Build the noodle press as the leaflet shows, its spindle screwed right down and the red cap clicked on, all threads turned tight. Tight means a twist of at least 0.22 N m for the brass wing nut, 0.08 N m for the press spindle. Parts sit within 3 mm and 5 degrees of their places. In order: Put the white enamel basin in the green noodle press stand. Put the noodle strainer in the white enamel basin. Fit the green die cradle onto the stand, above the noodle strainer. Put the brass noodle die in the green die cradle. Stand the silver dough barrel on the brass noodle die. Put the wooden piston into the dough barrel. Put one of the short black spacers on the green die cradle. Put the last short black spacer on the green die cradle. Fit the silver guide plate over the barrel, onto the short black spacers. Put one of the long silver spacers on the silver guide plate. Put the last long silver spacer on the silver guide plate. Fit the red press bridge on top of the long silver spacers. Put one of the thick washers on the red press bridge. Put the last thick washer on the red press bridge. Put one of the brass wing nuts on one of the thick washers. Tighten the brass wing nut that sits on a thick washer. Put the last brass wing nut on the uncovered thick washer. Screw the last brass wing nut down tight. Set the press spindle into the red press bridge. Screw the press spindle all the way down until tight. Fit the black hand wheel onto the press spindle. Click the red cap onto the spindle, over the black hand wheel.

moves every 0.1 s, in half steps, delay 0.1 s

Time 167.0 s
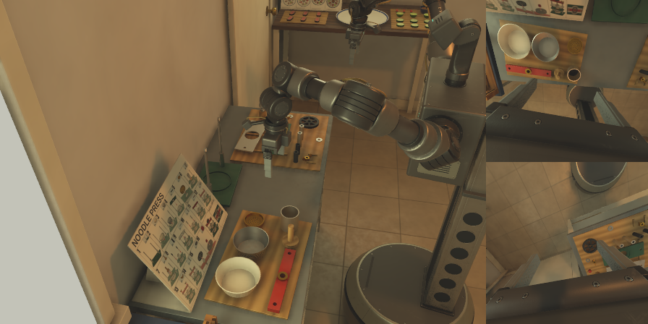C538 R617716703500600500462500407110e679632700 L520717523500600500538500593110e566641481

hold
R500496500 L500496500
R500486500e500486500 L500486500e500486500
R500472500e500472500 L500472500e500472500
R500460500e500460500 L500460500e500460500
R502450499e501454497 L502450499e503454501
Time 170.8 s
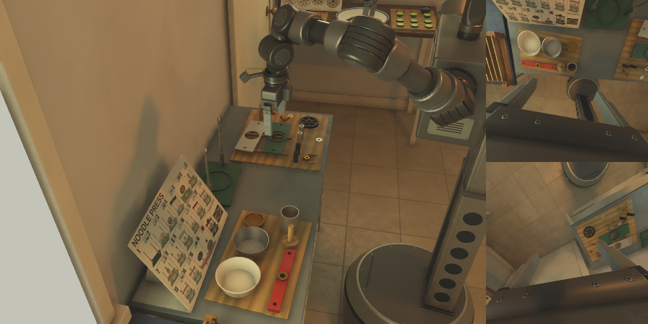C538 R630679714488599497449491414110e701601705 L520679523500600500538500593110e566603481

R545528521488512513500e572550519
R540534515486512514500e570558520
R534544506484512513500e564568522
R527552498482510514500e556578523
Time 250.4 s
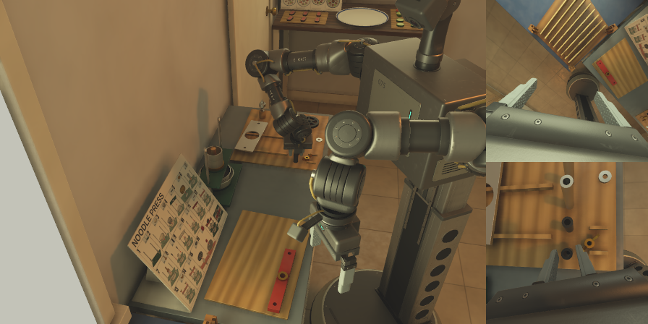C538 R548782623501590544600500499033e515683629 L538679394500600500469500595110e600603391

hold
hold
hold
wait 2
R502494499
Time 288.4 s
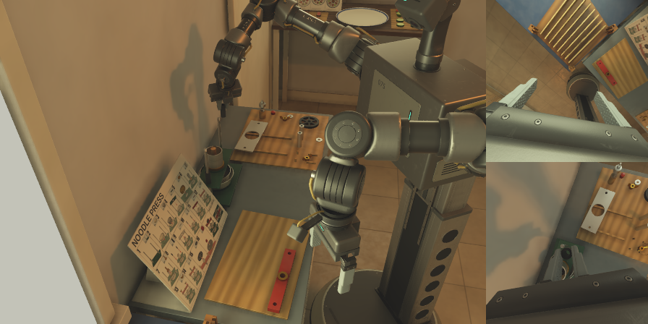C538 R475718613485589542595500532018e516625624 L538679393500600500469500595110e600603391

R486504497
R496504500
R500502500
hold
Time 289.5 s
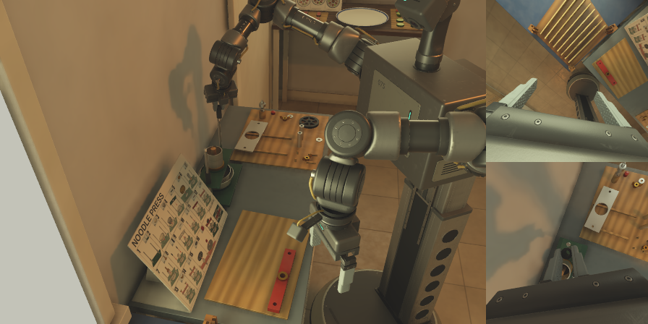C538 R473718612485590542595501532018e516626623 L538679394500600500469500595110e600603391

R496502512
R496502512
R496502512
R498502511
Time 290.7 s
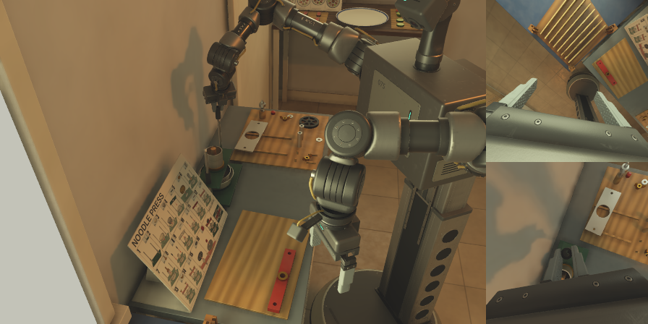C538 R472723617485590542595501532018e515629626 L538679394500600500469500595110e600603391

R500512500
R500512500
R500512500
R500508500
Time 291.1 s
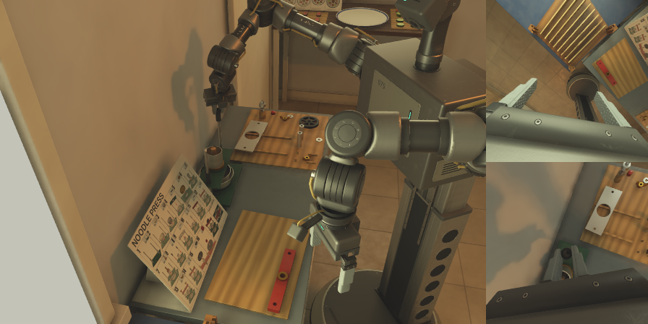C538 R472725617485589542595501532018e515631625 L538679394500600500469500595110e600603391

hold
hold
R500522500
R500546500
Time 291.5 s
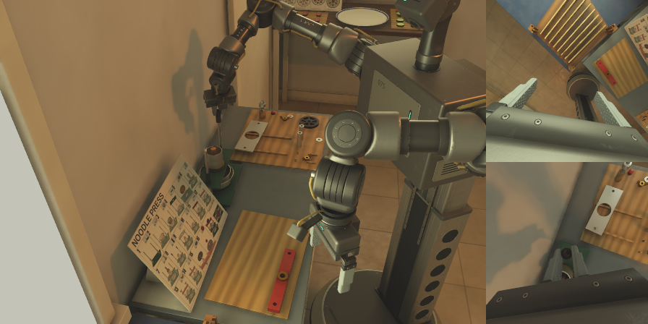C538 R472726617485590542595501532018e514632625 L538679394500600500469500595110e600603391

R500568500
R498580501e481560495
R500588500e481572496
R500588500e486578501
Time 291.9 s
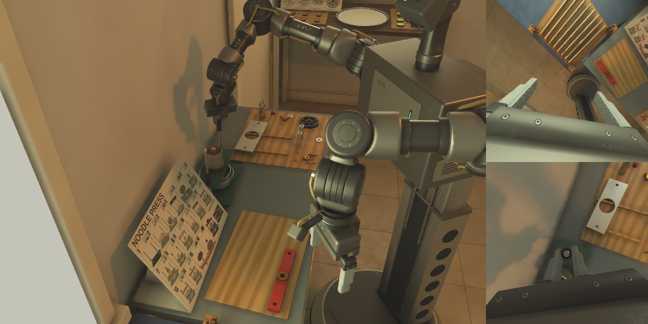C538 R472740617486589542595500532018e511643624 L538679394500600500469500595110e600603391

R500588500
R500582500e492566497
R500566500e495558498
R500546500
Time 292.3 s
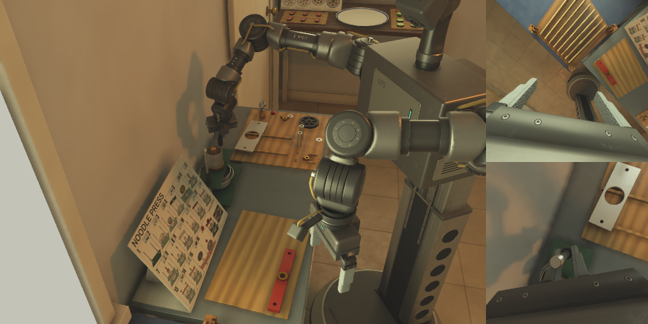C538 R472757617485590542595500532018e509656623 L538679394500600500469500595110e600603391

R500522500
hold
hold
hold
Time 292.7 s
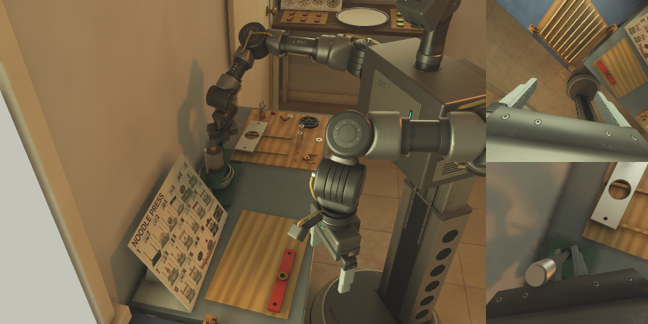C538 R472761617485589543595501532018e509658623 L538679394500600500469500595110e600603391

R498502501500500500500
hold
hold
hold
hold
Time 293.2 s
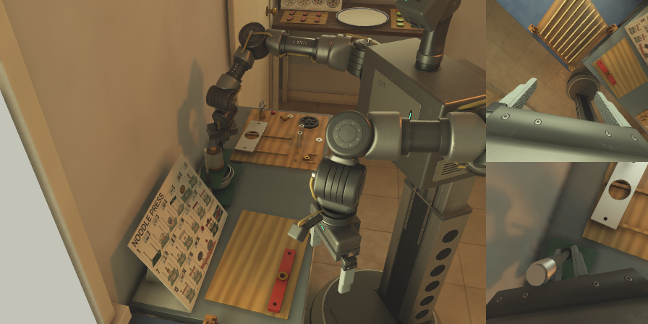C538 R472761617485589543595500532018e509659623 L538679394500600500469500595110e600603391

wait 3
R500500500500500500513
hold
hold
R500500500
hold
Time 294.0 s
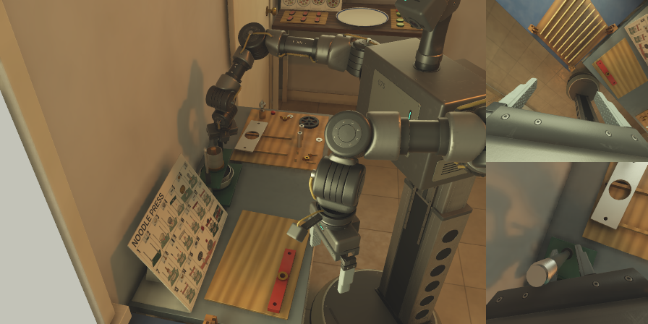C538 R471761617485589543595500532031e508658623 L538679394500600500469500595110e600603391

R500498500
R502494499
R502482499497500499500
R502466499497500499503
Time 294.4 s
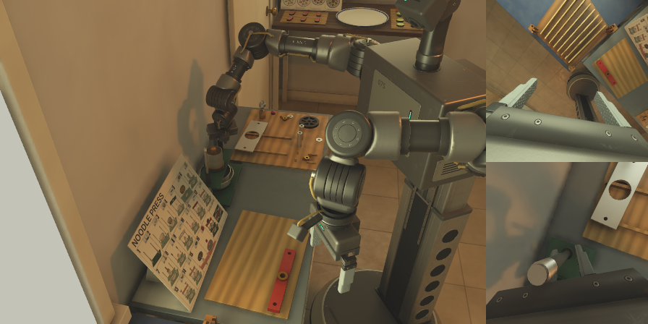C538 R471761617485589543595500532031e509658623 L538679394500600500469500595110e600603391

R499444503
R498424505497504499508
R496416517495508498500
R494418530492512497508
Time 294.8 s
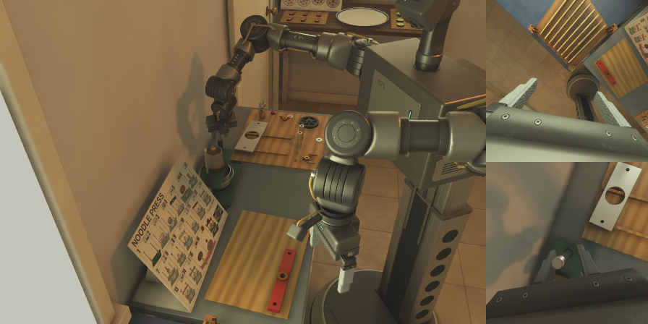C538 R471748617486590541595500531039e512650628 L538679394500600500469500595110e600603391

R494434550490516497500
R496460566488520496508
R504496578485524495500e535500551
R513526583483524496509e535512551
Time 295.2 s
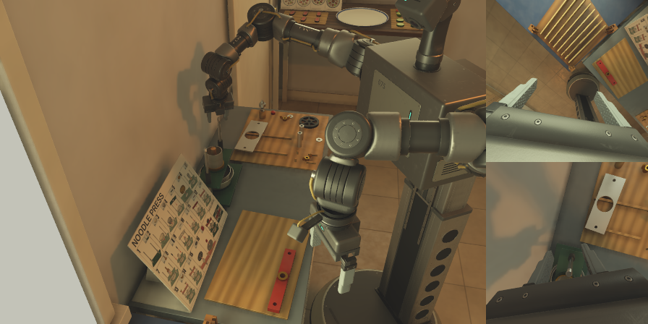C538 R470737626492593536598501522055e517646635 L538679394500600500469500595110e600603391

R523550581484524498500e538526554
R533566575483524500508
R543576567483524500500
R551578560483524500509e550554556 Le502500499
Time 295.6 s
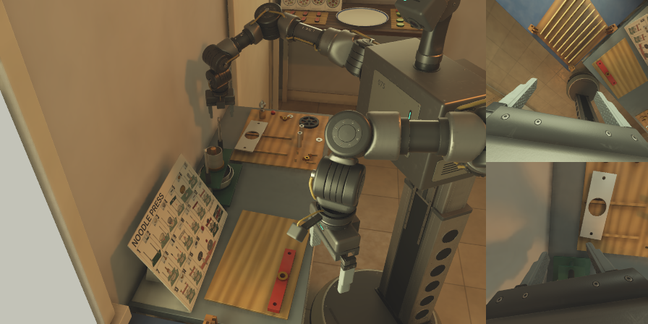C538 R476748643499597524600500502072e526653648 L538679394500600500469500595110e600603391

R555578554483522500500e553558553
R559578552484522502508
R560580550484524504500
R561580547484524504506
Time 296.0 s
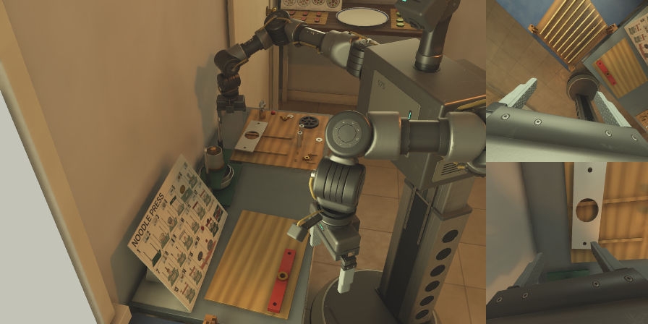C538 R485762653502599514599500489089e534661656 L538679394500600500469500595110e600603391

R560576543484522504500
R556568538486520503500
R547556533488516502500
R536544527493510503500
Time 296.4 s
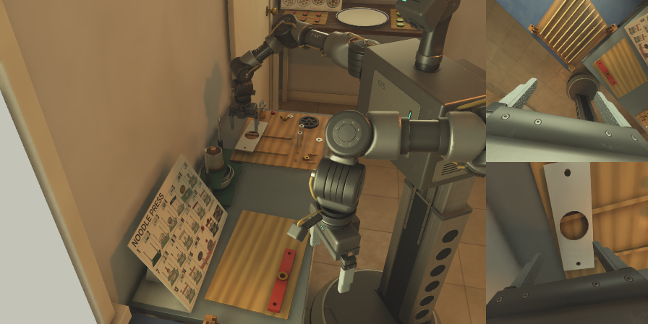C538 R498779663501600503596500472095e544668663 L538679394500600500469500595110e600603391

R522530519494506502500
R513518510498502501503
R506508504
hold
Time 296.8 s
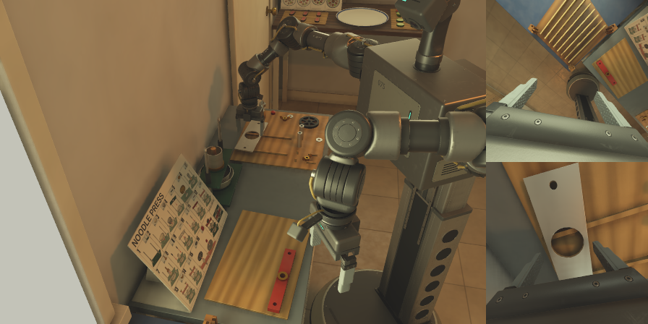C538 R503784666500600500595500468098e545669663 L538679394500600500469500595110e600603391

hold
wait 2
R501512502500502500500
R503522501
R504528500500502500500
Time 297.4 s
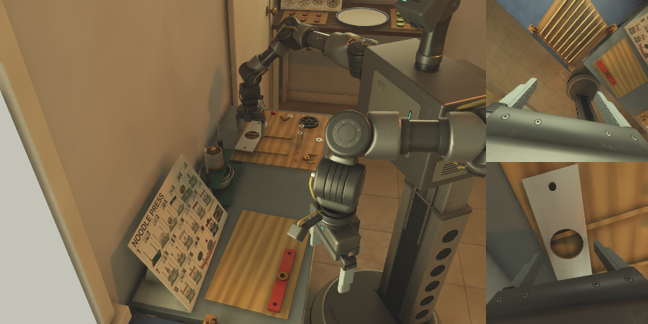C538 R503786666500600500595500468098e545671663 L538679394500600500469500595110e600603391

R502526499
hold
R499506498
hold
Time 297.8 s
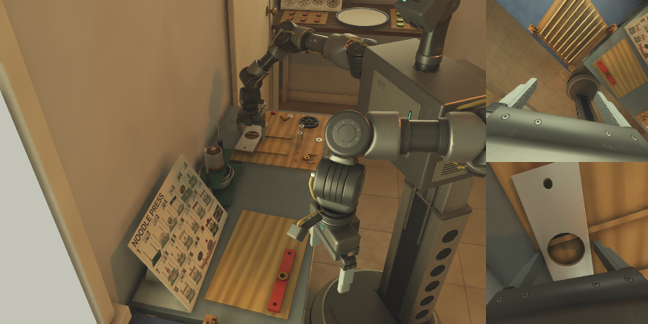C538 R503790666500600500594500467098e543672662 L538679394500600500469500595110e600603391

R501500502500500500460
R501498502500500500460
R500500500500500500460
hold
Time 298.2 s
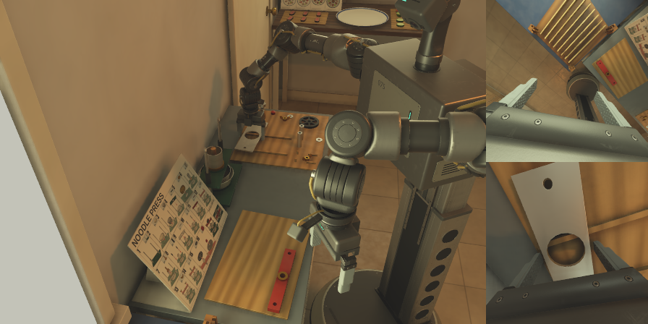C538 R503790666500600500594500467084e543672662 L538679394500600500469500595110e600603391

R500500500500500500460
R500500500500500500490
R500500500500500500490
R500500500500500500490
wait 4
R500494500
R501486497
R501472491
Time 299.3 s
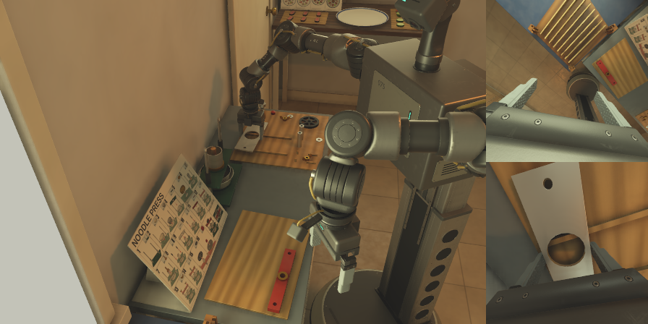C538 R503790666500600500594500467084e543672662 L538679394500600500469500595110e600603391

R501456480
R503436464
R504424449
R504418432
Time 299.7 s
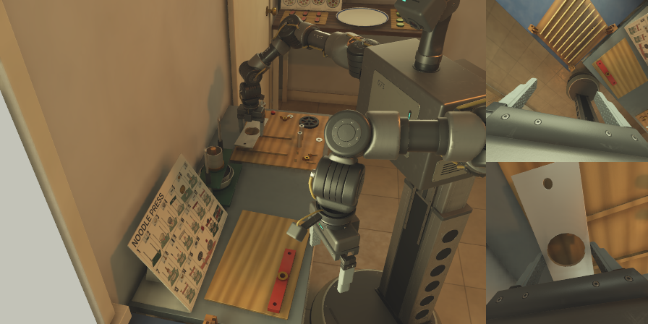C538 R504778660500600500594500467084e549667666 L538679394500600500469500595110e600603391

R502416422
R496414413500498500500
R491416411500496500500
R488418408
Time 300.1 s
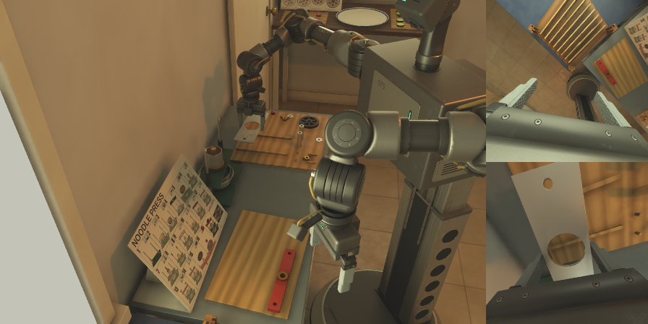C538 R503761644499600500595501468084e551663667 L538679394500600500469500595110e600603391

R484418408499494498500
R477420408499494498500e451476474
R470422406499494498500e441470463
R466426406499494498500e433460453 Le497500499
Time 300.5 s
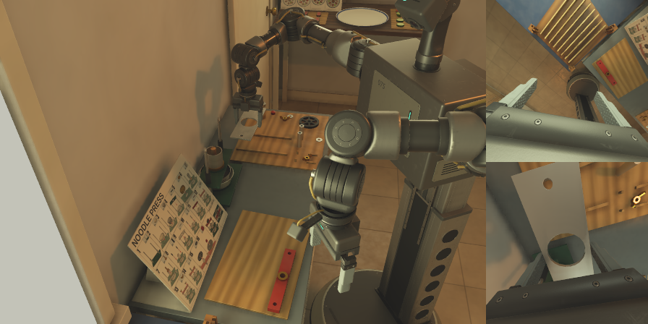C538 R500748628500600500596500471084e546661664 L538679394500600500469500595110e600603391

R459430406500492500500e432448447
R450434410500494500500e430432437
R441438414500494500500e431424426
R431446417500494500500e432436419
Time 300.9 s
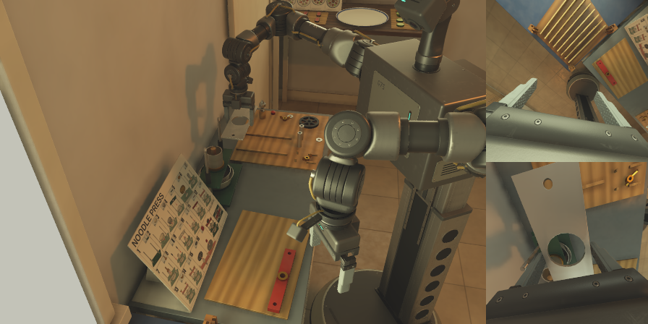C538 R489733608500600500597500476084e529647650 L538679394500600500469500595110e600603391

R425458424500494500500e434458414
R422474432500494500500e442474417
R426490443e451484424
R438502457501496502500
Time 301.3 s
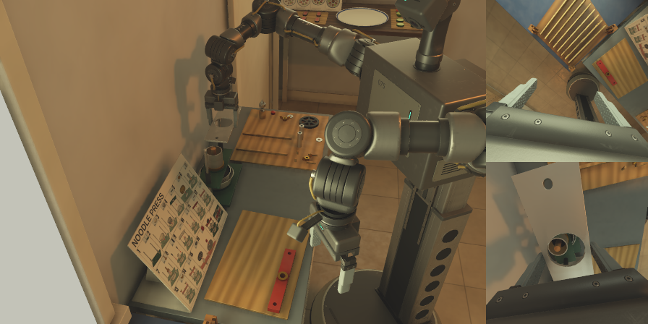C538 R474727594501600500598499479084e517640633 L538679394500600500469500595110e600603391

R454508471
R473510485
R487506494
R496502500
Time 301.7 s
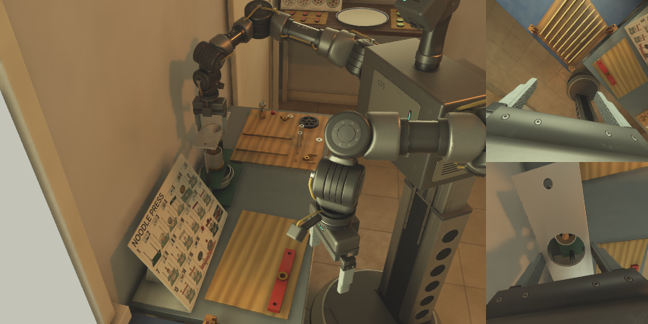C538 R467729590500600500598500480084e512641626 L538679394500600500469500595110e600603391

hold
R500498500
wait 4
R502500499
R502504499
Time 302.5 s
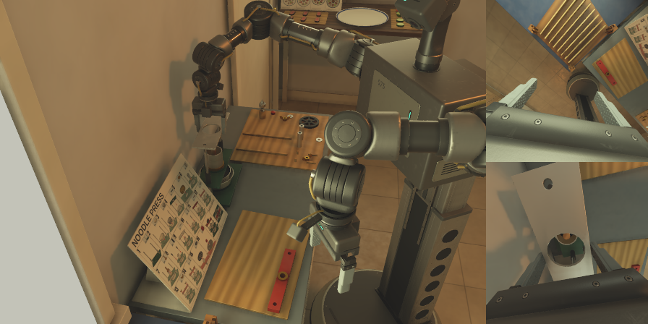C538 R467729590500600500598500480084e512641626 L538679394500600500469500595110e600603391

R502508499
R500508500
R500510500
R503510501
